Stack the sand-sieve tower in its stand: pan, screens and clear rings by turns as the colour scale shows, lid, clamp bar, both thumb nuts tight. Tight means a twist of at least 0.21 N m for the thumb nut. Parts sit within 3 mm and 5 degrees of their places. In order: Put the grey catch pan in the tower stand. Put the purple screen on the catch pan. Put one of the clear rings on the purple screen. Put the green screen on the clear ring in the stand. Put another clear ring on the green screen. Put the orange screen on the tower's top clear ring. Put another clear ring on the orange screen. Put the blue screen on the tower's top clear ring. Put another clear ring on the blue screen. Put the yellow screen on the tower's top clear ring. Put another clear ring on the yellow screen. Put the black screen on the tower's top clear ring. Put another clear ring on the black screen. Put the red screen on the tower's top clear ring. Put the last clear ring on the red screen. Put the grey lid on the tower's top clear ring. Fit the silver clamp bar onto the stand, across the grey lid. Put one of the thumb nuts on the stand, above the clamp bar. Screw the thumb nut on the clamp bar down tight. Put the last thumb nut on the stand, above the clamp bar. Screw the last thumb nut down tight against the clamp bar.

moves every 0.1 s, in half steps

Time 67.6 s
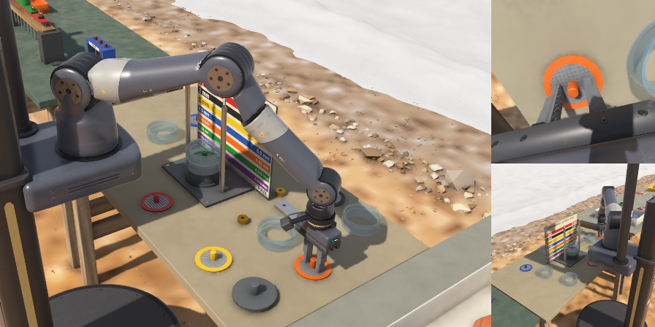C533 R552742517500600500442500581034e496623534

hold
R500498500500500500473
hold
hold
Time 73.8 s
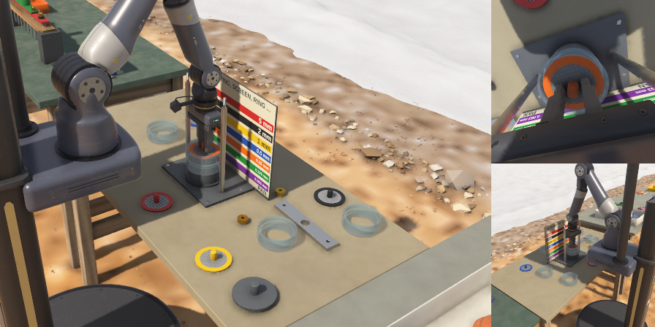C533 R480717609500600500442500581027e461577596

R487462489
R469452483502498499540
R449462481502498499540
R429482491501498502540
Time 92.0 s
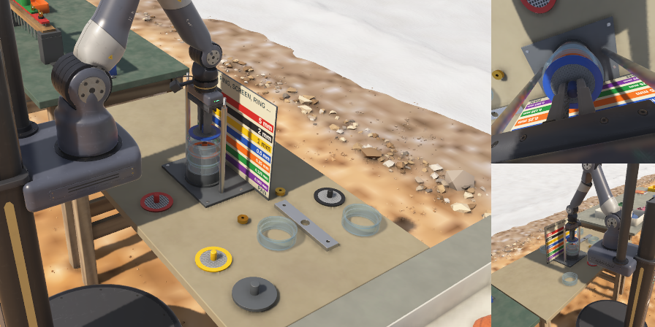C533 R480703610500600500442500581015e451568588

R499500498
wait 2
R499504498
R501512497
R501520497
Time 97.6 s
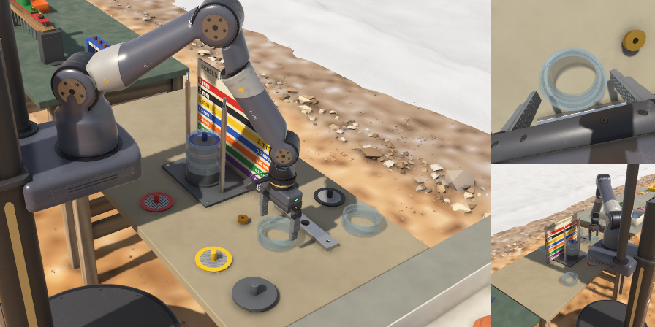C533 R531735543500600500442500581110e490601549

R500534500
R500524500
R498514501
R498506501
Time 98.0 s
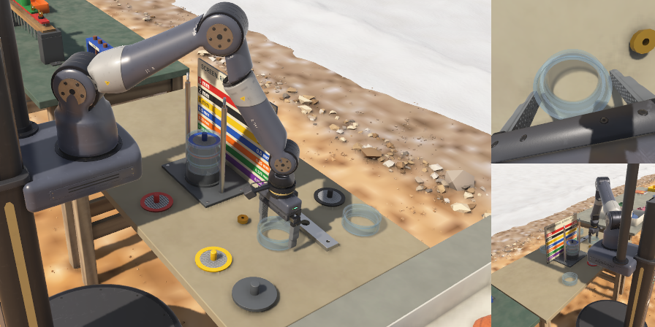C533 R531740544500600500442500581110e493606548

hold
hold
R499498498500500500482
hold
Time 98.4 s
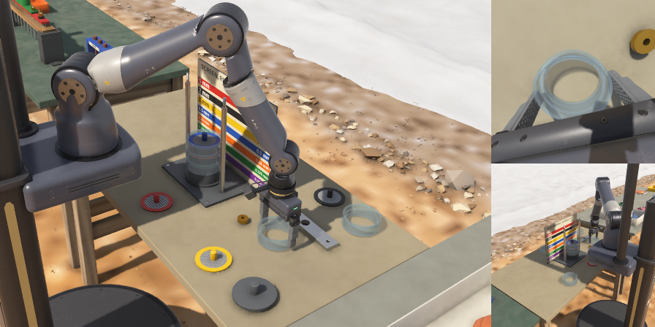C533 R531740543500600500442500581104e493606548

hold
hold
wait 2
R491474505
R481448511
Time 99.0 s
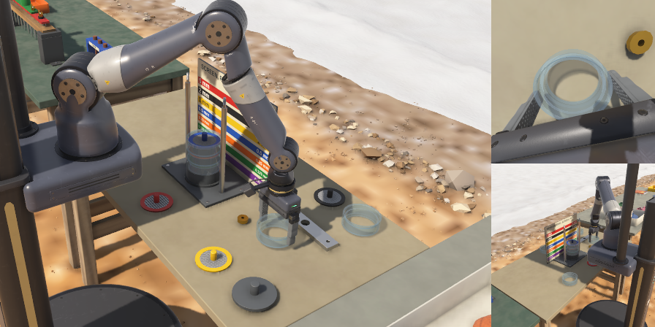C533 R530736544500600500442500581104e492604549

R460434523
R438434537
R423440543
R418446546
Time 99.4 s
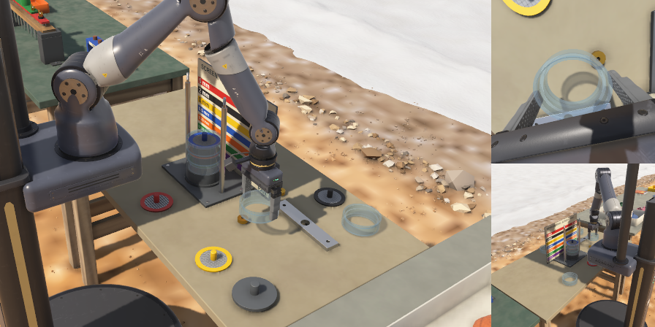C533 R517723552500600500442500581104e483589554

R416450550
R414452551
R416454550500502500500
R417456549
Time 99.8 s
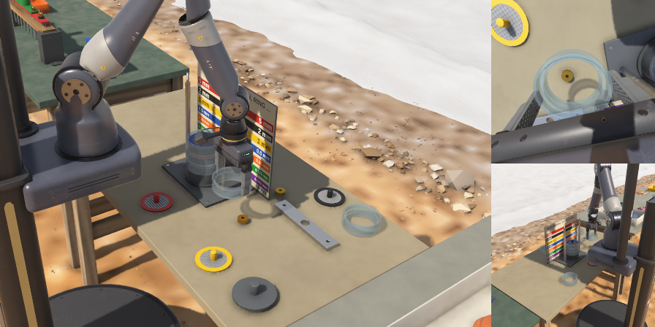C533 R498713563501600500442501582104e471576561

R414454551
R418454554
R420454557501500502500
R426456563
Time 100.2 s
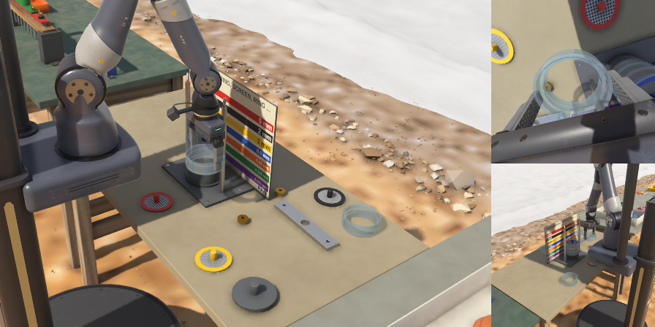C533 R480703575501600499443501582104e455566568

R440456575
R456458587
R477464595
R496470600503500501500
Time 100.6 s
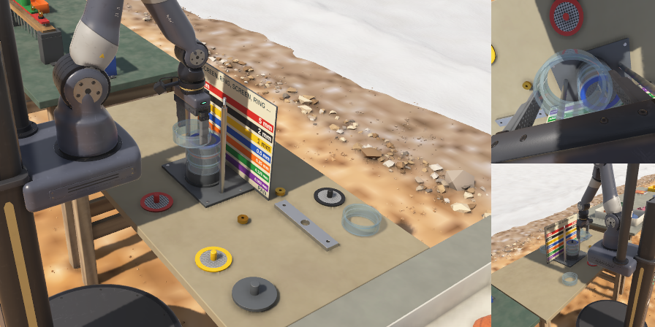C533 R473695594501600499443501582104e441560575

R515488591
R527506577
R535518556501498502500
R535518535
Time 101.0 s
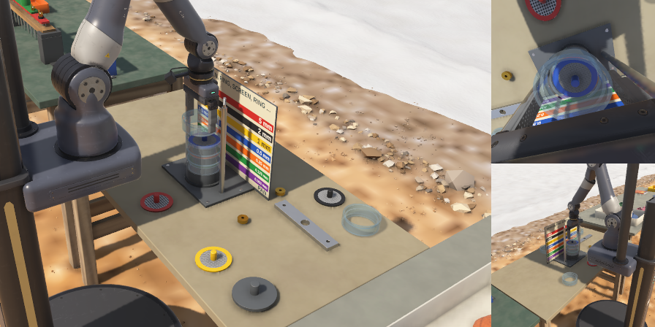C533 R478696608500600500442500581104e444563584

R521512516502498499500
hold
hold
hold
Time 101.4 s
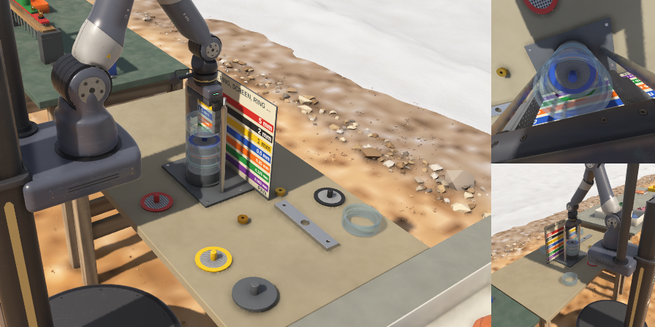C533 R480698610500600500442500581104e447565585

R500498500
hold
hold
R501498497
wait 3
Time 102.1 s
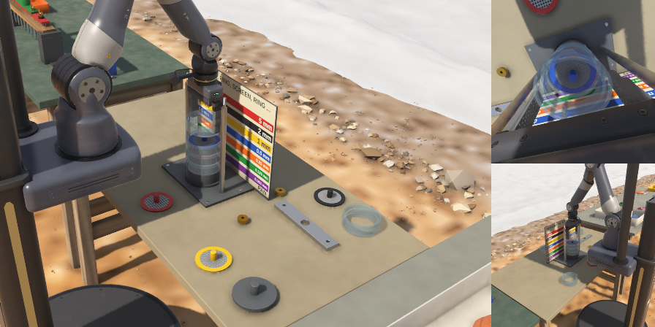C533 R480697610500600500442500581104e447565585

R502508499
R502518499
R501524497
R499524498
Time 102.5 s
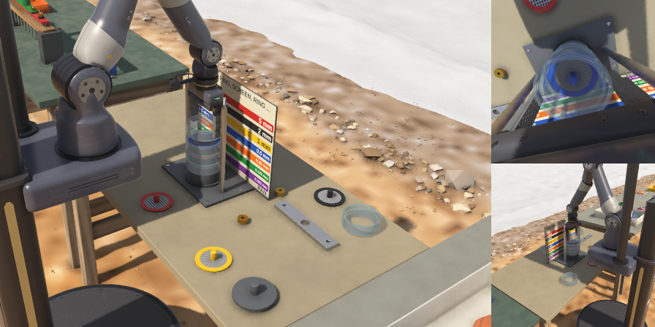C533 R480702609500600500442500581104e449567587

R499522498
R500516500
R499510498
R499504498
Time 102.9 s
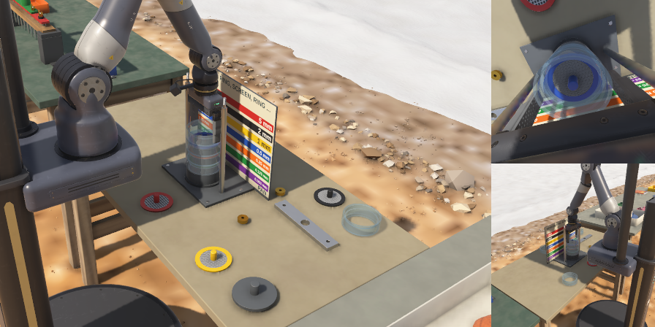C533 R480705610500600500442500581104e452569589

R499502498
hold
hold
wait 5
R499500498500500500510
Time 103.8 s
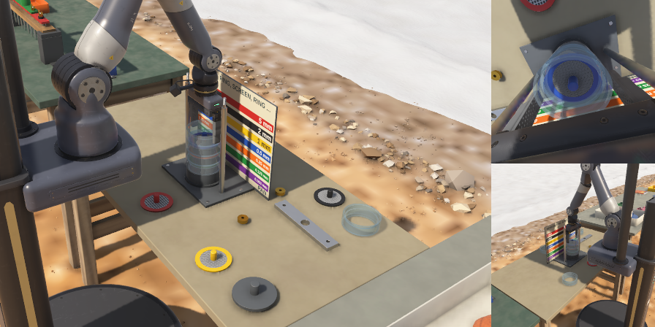C533 R480705610500600500442500581104e452569589

hold
hold
R499498498
R494486494
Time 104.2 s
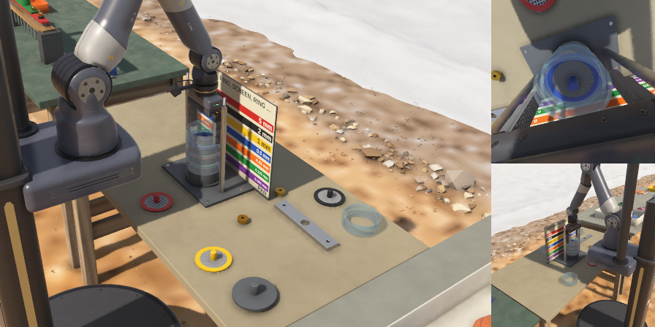C533 R480705610500600500442500581110e452569589

R486464488
R476450475500500500460
R466452458500500500460
R468468435500500500460
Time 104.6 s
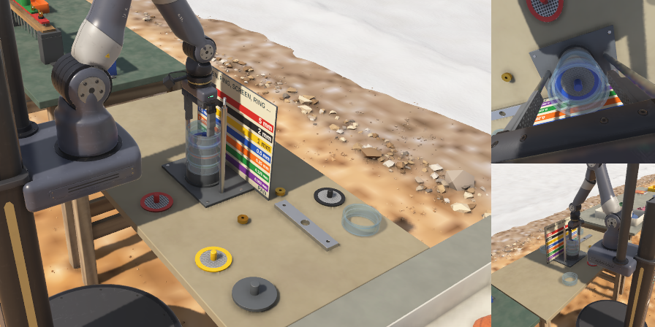C533 R475697604500600500442500581098e443563582

R480488412500498500460
R495508401498498501460
R506522401498498501460
R516536402500498500463
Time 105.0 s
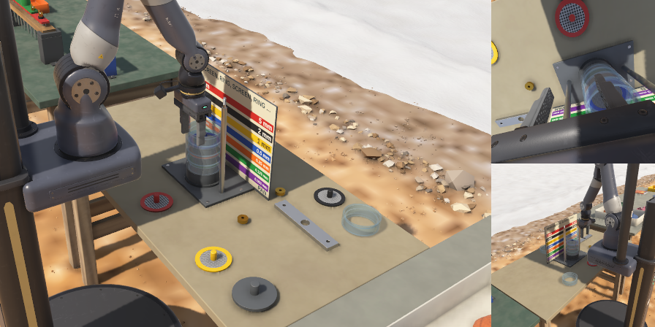C533 R473697585500600500441500580062e443560572

R523544405
R525546409497500499500
R525548409
R523550410
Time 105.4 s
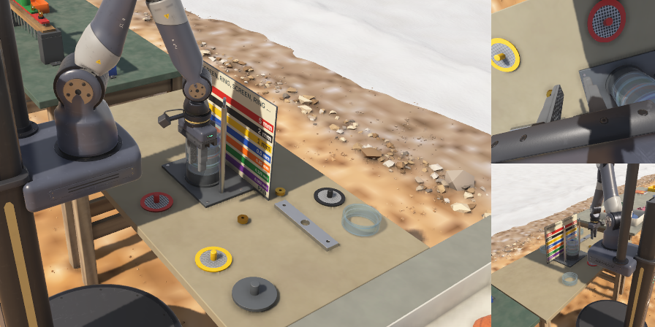C533 R478707565500600501440499580034e457566563

R526550410
R526550410497502499500
R526550410
R526552410
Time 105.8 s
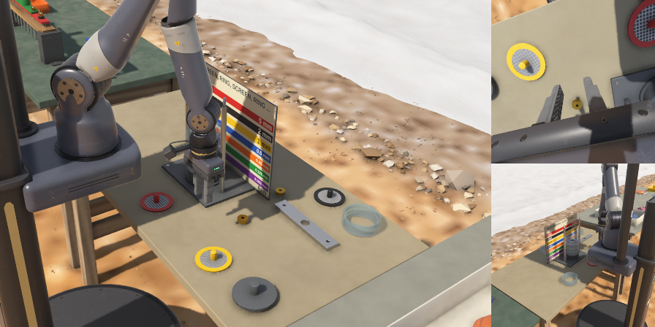C533 R483718546500600500441500581034e469576548

R526552410
R524548416
R521542425500502500500
R517534439
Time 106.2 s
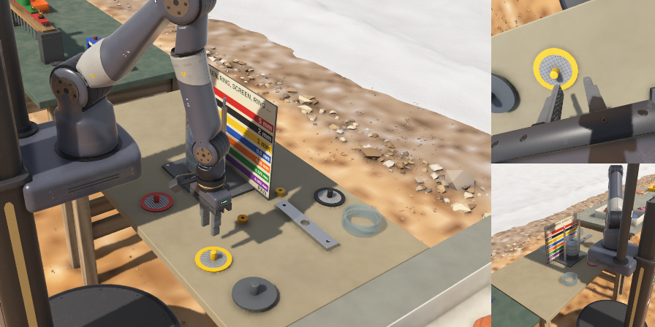C533 R489728528500600501441499581034e475586533

R514526450
R508516467
R503508486
hold
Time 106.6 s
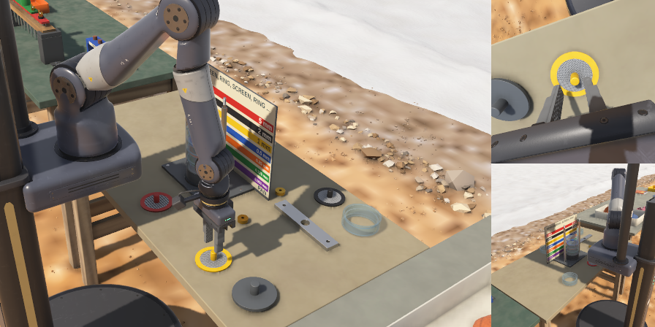C533 R491732520500600501442499581034e476590527

hold
hold
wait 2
R499498503
hold
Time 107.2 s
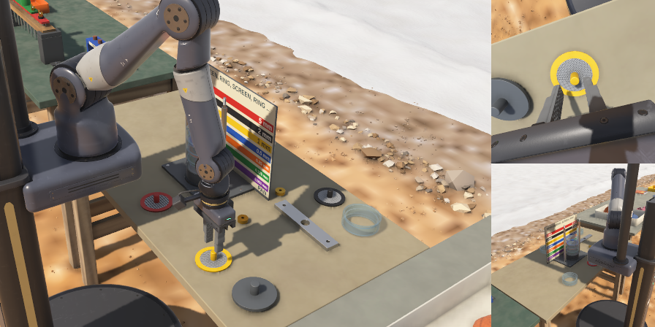C533 R491732521500600500442500581034e476590527

hold
hold
R499510503
R501522506
R500532504
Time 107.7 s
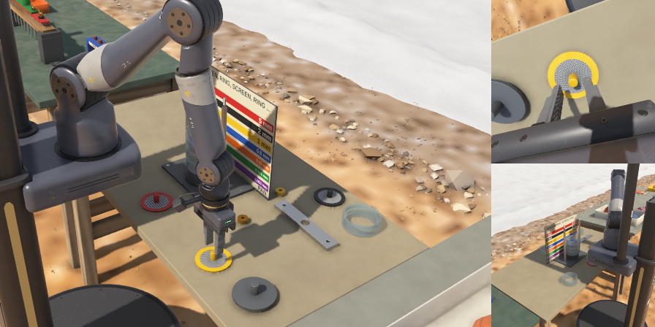C533 R491735521500600500442500581034e478592527

R499536503
R498532501
R500524500
R500514500
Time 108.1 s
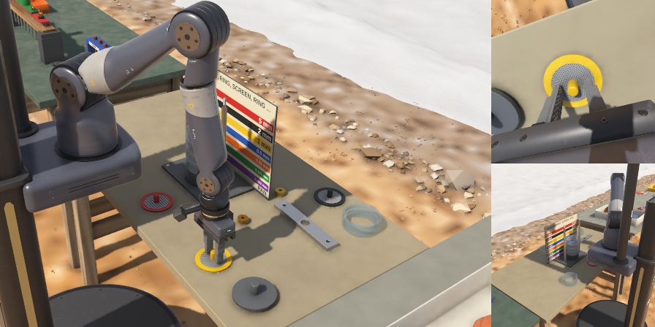C533 R491742521500600500442500581034e481599525

R498508501
hold
hold
R500498500500500500474
hold
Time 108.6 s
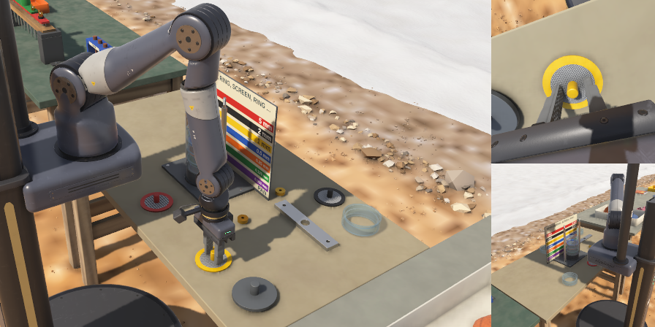C533 R491742521500600501442500581033e482600525

hold
hold
hold
hold
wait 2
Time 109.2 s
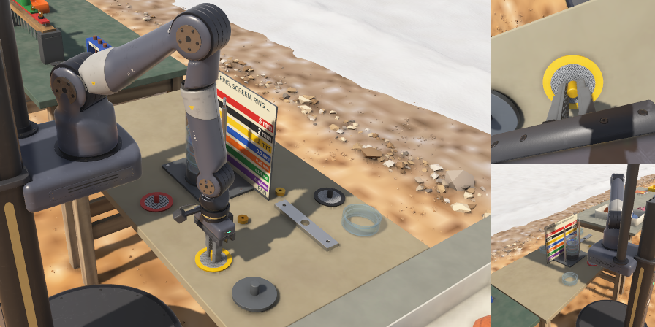C533 R491742521500600501442500581015e482600525

R497474507
R494446517
R489432539
R484430559
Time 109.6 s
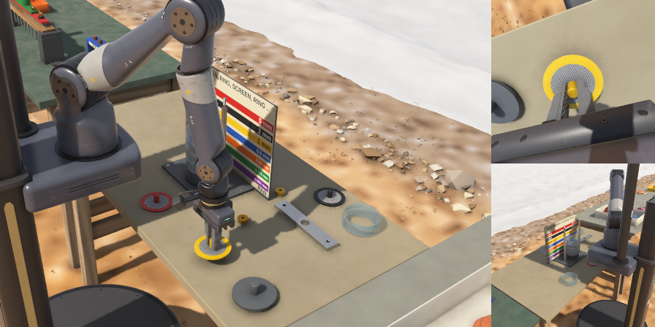C533 R490733525500600500442500581015e478591530

R479432571
R475436580
R476436584
R476438584
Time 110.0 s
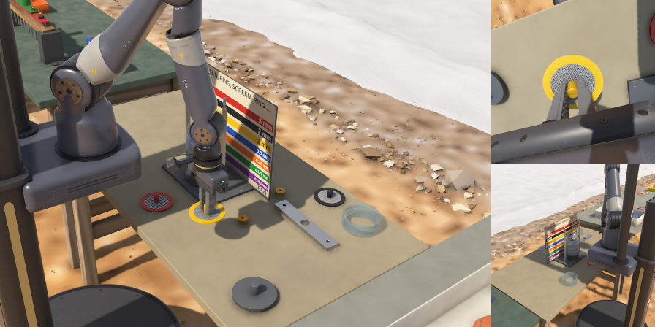C533 R485718542500600500442500581015e470577546

R474440585
R474442585
R476442584
R477442586
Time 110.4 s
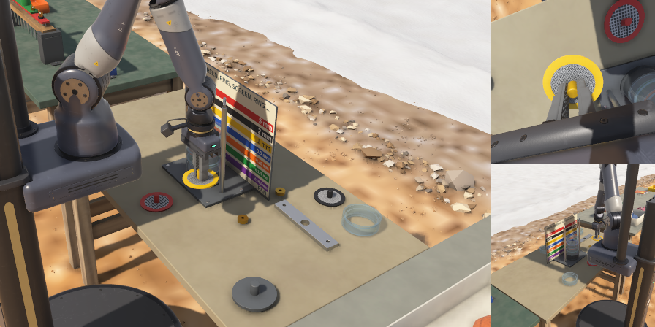C533 R480706560500600499442501581015e456566560

R476444589
R479448589503502501500
R481454593
R486460597
